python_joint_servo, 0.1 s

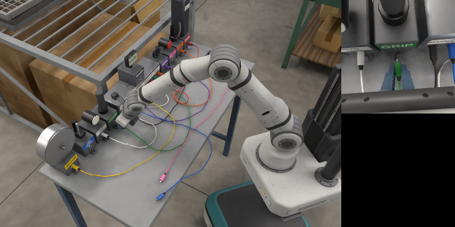R joints 27 37 95 -20 26 38, 634 -329 879, 29 -32 -90, -74 -67 0, 12. Torso joints 431. Base. Camera 711 588 1956, -21 -63 -75, -95 31 0
arm.servo_j([0.469, 0.643, 1.655, -0.354, 0.455, 0.657])
arm.gripper.move(0.012)
torso.move(0.431)
base.move(0.000, 0.000, 0.000)

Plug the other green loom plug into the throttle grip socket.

arm.servo_j([0.471, 0.648, 1.646, -0.349, 0.458, 0.648])
arm.gripper.move(0.000)
base.move(0.000, 0.000, 0.001)
